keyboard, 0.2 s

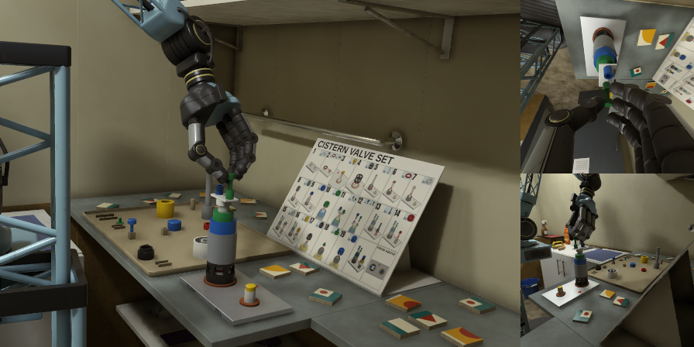R -49 202 1046, 36 86 -36, 81 -10 57, 11, tips 0 -16 176, 30 12 176, 0 18 178, -30 12 176. Base. Camera 447, 1 19 98, 100 -6 0

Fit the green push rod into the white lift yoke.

> thumb 0 -6 2 index 0 1 0 middle 0 10 3 ring 0 1 0
